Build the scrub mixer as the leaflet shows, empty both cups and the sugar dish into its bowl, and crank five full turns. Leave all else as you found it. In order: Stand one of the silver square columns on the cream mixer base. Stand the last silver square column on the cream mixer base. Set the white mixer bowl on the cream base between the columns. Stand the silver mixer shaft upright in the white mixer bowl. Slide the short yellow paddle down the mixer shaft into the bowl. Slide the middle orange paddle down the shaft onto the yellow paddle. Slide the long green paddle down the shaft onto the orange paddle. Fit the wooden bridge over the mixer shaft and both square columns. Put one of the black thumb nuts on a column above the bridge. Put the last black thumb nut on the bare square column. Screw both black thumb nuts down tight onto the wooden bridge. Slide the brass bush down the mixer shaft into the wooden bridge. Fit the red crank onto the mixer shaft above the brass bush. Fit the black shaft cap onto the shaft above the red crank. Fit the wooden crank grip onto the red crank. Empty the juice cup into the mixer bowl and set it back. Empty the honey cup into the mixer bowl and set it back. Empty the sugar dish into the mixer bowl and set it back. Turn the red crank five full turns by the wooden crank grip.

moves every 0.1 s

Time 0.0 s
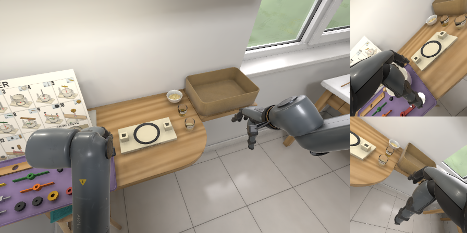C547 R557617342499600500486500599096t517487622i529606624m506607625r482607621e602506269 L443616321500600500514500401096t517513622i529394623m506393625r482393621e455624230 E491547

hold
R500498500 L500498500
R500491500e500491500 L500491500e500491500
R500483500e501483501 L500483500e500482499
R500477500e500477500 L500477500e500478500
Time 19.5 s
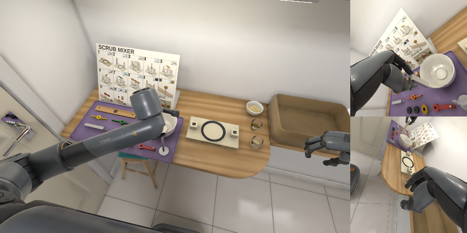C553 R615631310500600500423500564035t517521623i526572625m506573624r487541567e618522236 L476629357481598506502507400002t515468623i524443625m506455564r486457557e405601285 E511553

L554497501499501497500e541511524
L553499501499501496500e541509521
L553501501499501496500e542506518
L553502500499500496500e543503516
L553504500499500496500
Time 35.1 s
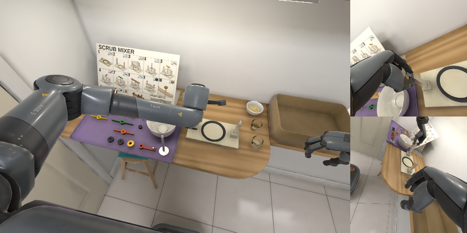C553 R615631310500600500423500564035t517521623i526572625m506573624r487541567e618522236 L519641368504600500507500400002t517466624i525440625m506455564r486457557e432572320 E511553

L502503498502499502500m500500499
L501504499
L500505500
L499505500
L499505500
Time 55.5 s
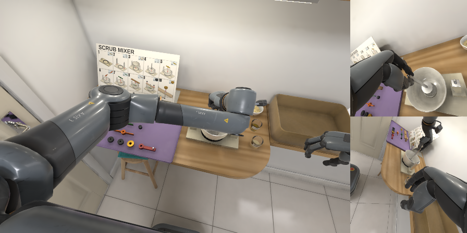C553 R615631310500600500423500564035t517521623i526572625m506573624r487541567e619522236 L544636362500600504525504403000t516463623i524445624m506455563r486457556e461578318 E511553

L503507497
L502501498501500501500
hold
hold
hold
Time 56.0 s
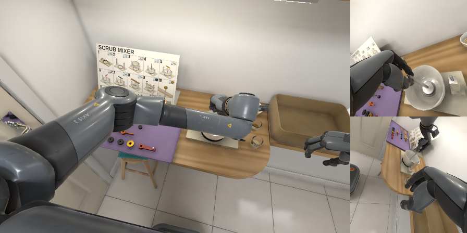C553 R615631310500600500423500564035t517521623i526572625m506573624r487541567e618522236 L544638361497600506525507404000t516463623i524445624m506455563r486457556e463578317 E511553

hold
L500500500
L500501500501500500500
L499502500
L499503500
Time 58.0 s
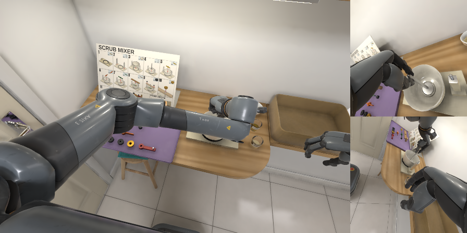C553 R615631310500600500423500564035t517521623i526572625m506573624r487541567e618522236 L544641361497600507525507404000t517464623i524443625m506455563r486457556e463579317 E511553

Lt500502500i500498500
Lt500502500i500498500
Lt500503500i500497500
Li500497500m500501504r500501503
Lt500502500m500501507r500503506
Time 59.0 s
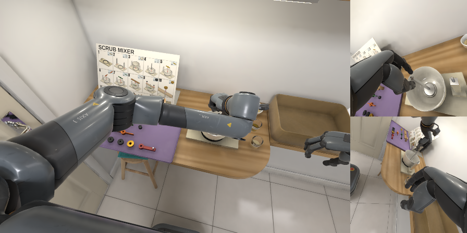C553 R615631310500600500423500564035t517521623i526572625m506573624r487541567e618522236 L543636361497600507525508404009t516472623i525435625m506457574r487460566e461577318 E511553

L463482505500499499500r500500501
L453494507499499497500e451497505
L448504508499500497500e448498501
L447508507499500498500e448499496
L449510507499500498500e450498492
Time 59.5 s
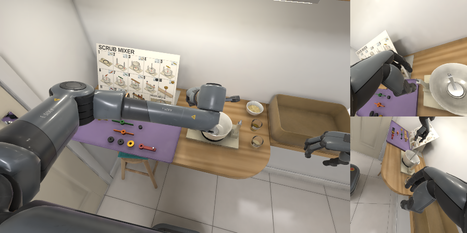C553 R615631309500600500423500564035t517521623i526572625m506573624r487541567e619522236 L519633365501600507526506404018t516477623i526430625m506457575r487460567e436576319 E511553

L450510507499500498500e452497489
L450511507499500498500e454496486
L449512507499499497500e456494484
L448512508499499497500e458491482
L449512508499500498500e461490480
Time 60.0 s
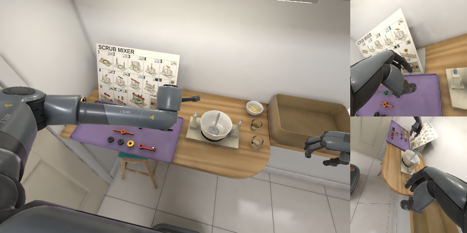C553 R615631309500600500423500564035t517521623i526572625m506573624r487541567e618522236 L491639369506600506527504404018t516477623i526429625m506457575r487460567e411573312 E511553

L449511507500500498500e464489479
L449512507500500497500e467488478
L449512507499500497500e471486479
L449511508499500498500
L449512508499499498500
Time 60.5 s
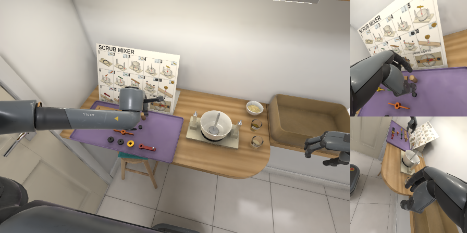C553 R615631310500600500423500564035t517521623i526572625m506573624r487541567e618522236 L467644373511599505527502404018t516477623i526429625m506457575r487460567e394566300 E511553

L449512507500499497500
L449511507500500497500
L449511507499500498500e486487484
L449512507499500498500e489487487
L449512508500500497500
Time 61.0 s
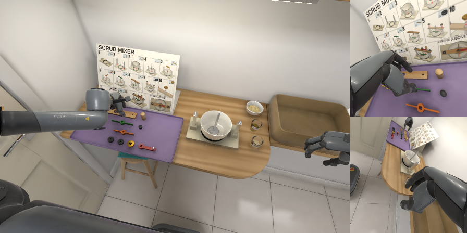C553 R615631310500600500423500564035t517521623i526572625m506573624r487541567e619522236 L436651378515599504527500404018t516477623i526429625m506457575r487460567e385560291 E511553

L449512507500499497500
L450511507500499497500
L449512507
L449512508499500498500
L456512507499500498500
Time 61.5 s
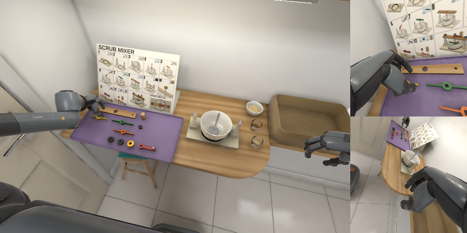C553 R615631310500600500423500564035t517521623i526572625m506573624r487541567e619522236 L408658382521598503528497404018t516477623i526429625m506457575r487460567e382559287 E511553

L473511505
L488511501
L496506500500500500500
hold
hold
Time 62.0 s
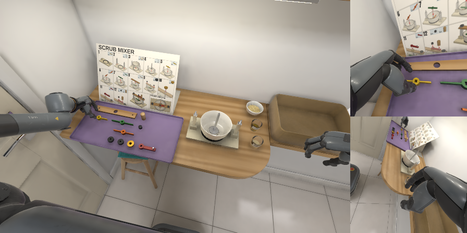C553 R615631310500600500423500564035t517521623i526572625m506573624r487541567e618522236 L400662384522598503527497404018t516477623i526429625m506457575r487460567e383561287 E511553

hold
hold
L501500500500503500500
L501500501500508500500
L500499501500512499500
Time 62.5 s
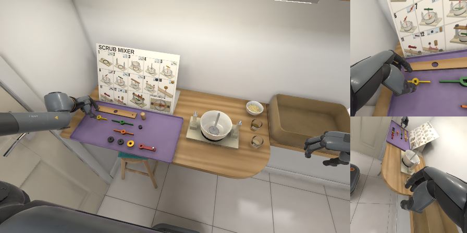C553 R615631310500600500423500564035t517521623i526572625m506573624r487541567e618522236 L401662384522598501519497402018t516477623i526429625m506457575r487460567e383560288 E511553

L500499501500515499500
L500499502500517500500
L500499502500518500500e513487522
L500499502500517500500
L500499501499516500500
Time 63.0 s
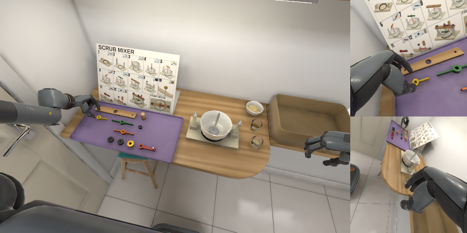C553 R615631310500600500423500564035t517521623i526572625m506573624r487541567e618522236 L401661385522597495488498401018t516477623i526429625m506457575r487460567e389554297 E511553

L500499501500514499500
L500499500500510499500
L500500499500505500500
hold
hold
hold
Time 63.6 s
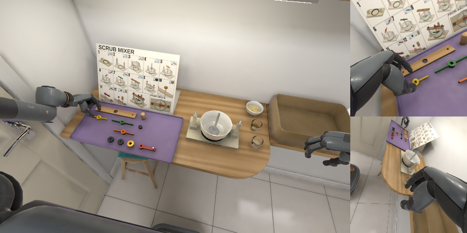C553 R615631310500600500423500564035t517521623i526572625m506573624r487541567e618522236 L401661385521597492475498403018t516477623i526429625m506457575r487460567e391555301 E511553

L501509500
L501517500499501500500
L501520501
L500518501
L500514500
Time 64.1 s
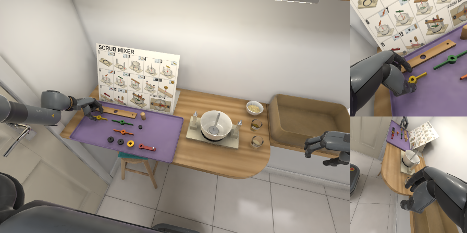C553 R615631309500600500423500564035t517521623i526572625m506573624r487541567e619522236 L402669385522597491474497403018t516477623i526429625m506457575r487460567e395562302 E511553

L500509499
L500504499
L500501500
hold
Lt500495500i499505500
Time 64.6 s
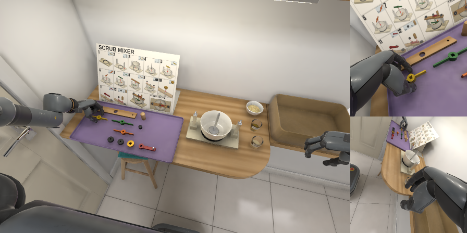C553 R615631310500600500423500564035t517521623i526572625m506573624r487541567e618522236 L402671385521597491475497403018t516477623i526430625m506457575r487460567e395564303 E511553

hold
Li499505500
Lt500496500i499505500
Li499505500
Lt500497500i499506500
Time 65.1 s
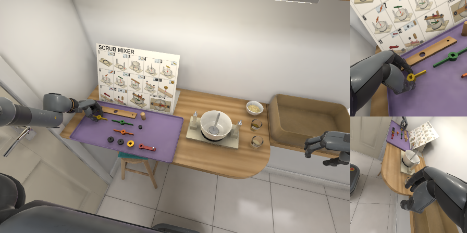C553 R615631310500600500423500564035t517521623i526572625m506573624r487541567e618522236 L402671385521597491475497403008t516472624i525437625m506457575r487460567e395564303 E511553

Lt501499500i500503499
Lt501494498i499507497m500500499r500500498
Lt501488497i499511496m500500497r500500497
Lt501487496i499512496
Lt502487497m500500497r500500497
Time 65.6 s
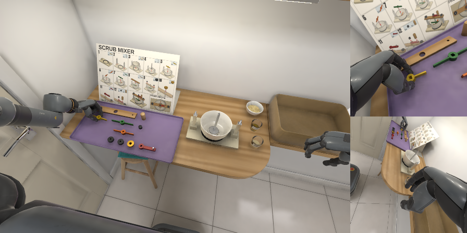C553 R615631310500600500423500564035t517521623i526572625m506573624r487541567e618522236 L402671385521597491475497403006t515470623i525439625m506456572r487460564e395564303 E511553

Li499512496m500500497r500500497
Lt503490498i499510497m500500497r500500497
Lt503494499i499506498m500500497r500500497
Lt503495499i500505498m500500497r500500497
L501494500m500500497r500499498
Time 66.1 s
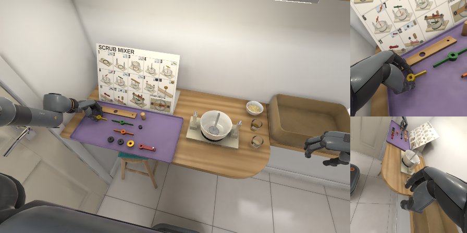C553 R615631310500600500423500564035t517521623i526572625m506573624r487541567e618522236 L402671385521597491475497403007t516471623i525438625m506456568r487460560e395564303 E511553

L503484500m500499498
L512476498500499500500r500499500
L528474495499498500500
L541476493i499507499
L547480493500498500500t501493498i499508498m500500499r500499499
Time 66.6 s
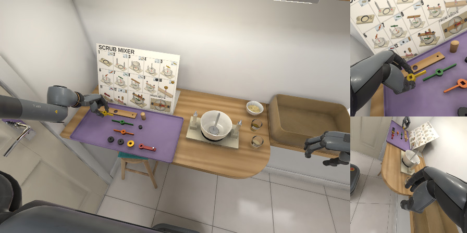C553 R615631310500600500423500564035t517521623i526572625m506573624r487541567e619522236 L415659383521597491477496403008t517471623i525438625m506455566r487458559e391552300 E511553

L549483493500498500500t501491498i499510497
L550485492499498499500t501490497i499510496m500500498r500499498
L550485492499498499500t502489497i499511496
L549485492499498500500t503487497i499512496
L549485493500498500500
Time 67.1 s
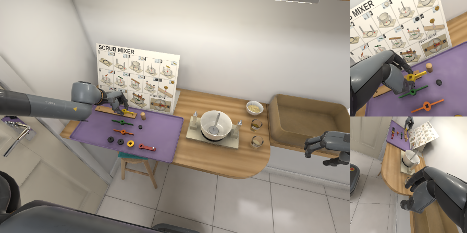C553 R615631310500600500423500564035t517521623i526572625m506573624r487541567e619522236 L442650378522597491481495402007t516470623i525438625m506455564r486457557e390547299 E511553

L550484493500498500500
L550485492500498500500
L550485493500498500500
L549485492499497500500
L549484493
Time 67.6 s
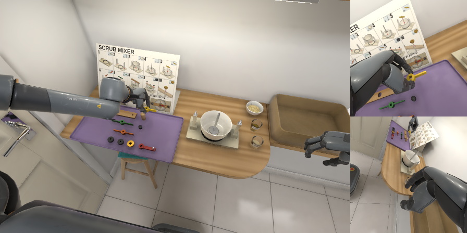C553 R615631310500600500423500564035t517521623i526572625m506573624r487541567e618522236 L467643374522597492485495401006t516470623i525438625m506455564r486457557e394548304 E511553

L549485493500498500500
L550485493500498500500e520502518
L550485492500498500500t503490497i499512496e524500520
L550484492500498500500t503491498i499510497e527501521
L550485493500497500500t503492498i499509497e530503520
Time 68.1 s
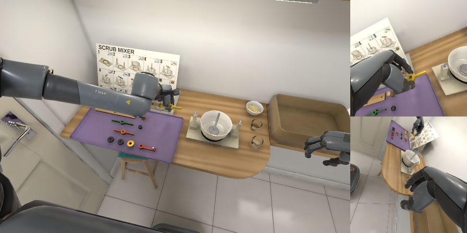C553 R615631310500600500423500564035t517521623i526572625m506573624r487541567e618522236 L497634369522597492490494401007t516470623i525438625m506455564r486457557e406549314 E511553

L550487493t503493499i499508498e533504520
L550489493500498500500t502495499i499506499e536504519
L550490492500497500500m500500501r500500501e538505517
L551490492m500500502e541506515
L551493492500498500500r500501501e544506513
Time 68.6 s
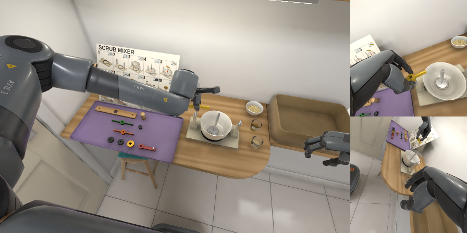C553 R615631310500600500423500564035t517521623i526572625m506573624r487541567e618523236 L525629365523597492494493400008t517471624i525438626m506455565r486457557e425551323 E511553

L550497493500497500500r500501501e545506510
L549501493i499507497e547509507
L539505494501499500500e537508503
L521510496501499500500t501493498e521510500
L506509499t502492498m500500499r500499499e507509499
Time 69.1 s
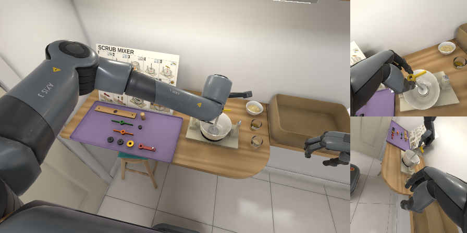C553 R615631310500600500423500564035t517521623i526572625m506573624r487541567e618522236 L543630362522597493497493400008t517471624i525438625m506455565r487458558e445555326 E511553

L500505500e503502500
Lt502494499i500505499e500499500
hold
Lm500500501r500501501
Lt501495499
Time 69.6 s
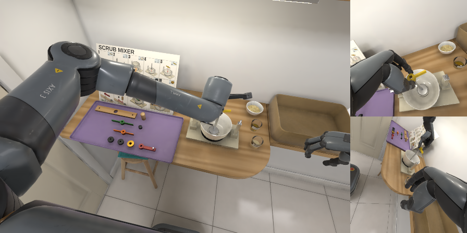C553 R615631310500600500423500564035t517521623i526572625m506573624r487541567e618522236 L544632362522597493497493400008t517470624i525437625m506455565r487458558e446556326 E511553

L500501500500501500500
L499502499500502500500
L499503499500503500500
L500504499
L500504500
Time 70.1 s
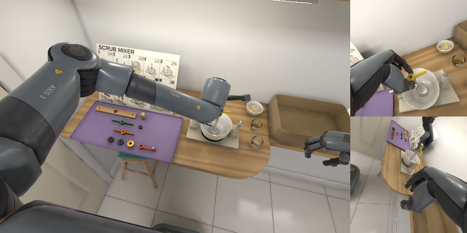C553 R615631310500600500423500564035t517521623i526572625m506573624r487541567e619522236 L544633362522597492494493400008t517471624i525437625m506455565r487458558e446557326 E511553

L501504500
L500504500
L500505500
L500505500
L500504500
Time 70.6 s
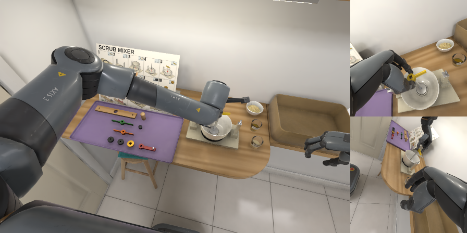C553 R615631310500600500423500564035t517521623i526572625m506573624r487541567e618522236 L544636362522597492494493400008t517471624i525437625m506455565r487458558e447558325 E511553

L499504500
L500504500
L500503500
L500502500
hold
